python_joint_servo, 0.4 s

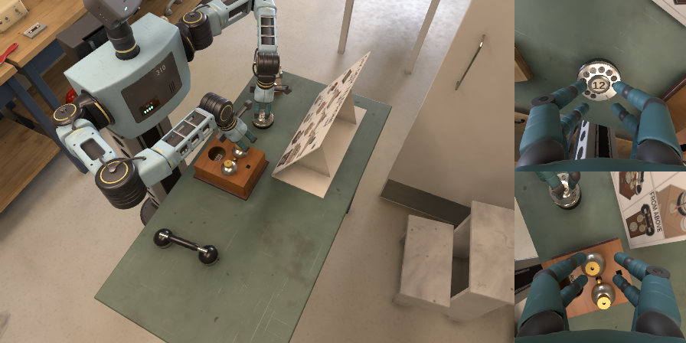R joints 98 16 -93 109 -86 69 -81, 365 90 1013, 4 32 -95, 100 -10 0, 37, tips 19 -26 131, 19 27 131, -19 27 131, -19 -27 131. L joints 93 90 -104 140 -92 83 -4, 292 278 930, -10 -8 -99, 58 -81 1, 34, tips 18 25 131, 19 -25 131, -19 -25 131, -19 25 131. Torso joints 711. Base. Camera 877 -399 1953, -36 39 -85, 78 62 -5
right.servo_j([1.704, 0.283, -1.615, 1.900, -1.505, 1.202, -1.421])
right.gripper.move(0.037)
right.move_thumb(0.019, -0.026, 0.131)
right.move_index(0.019, 0.027, 0.131)
right.move_middle(-0.019, 0.027, 0.131)
right.move_ring(-0.019, -0.027, 0.131)
left.servo_j([1.619, 1.565, -1.821, 2.447, -1.605, 1.442, -0.075])
left.gripper.move(0.034)
left.move_thumb(0.018, 0.025, 0.131)
left.move_index(0.019, -0.025, 0.131)
left.move_middle(-0.019, -0.025, 0.131)
left.move_ring(-0.019, 0.025, 0.131)
torso.move(0.711)
base.move(0.000, 0.000, 0.000)

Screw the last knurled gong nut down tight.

right.servo_j([1.687, 0.160, -1.581, 1.693, -1.362, 1.412, -2.163])
right.gripper.move(0.036)
right.move_index(0.019, 0.026, 0.131)
right.move_ring(-0.019, -0.026, 0.131)
left.move_middle(-0.019, -0.024, 0.131)
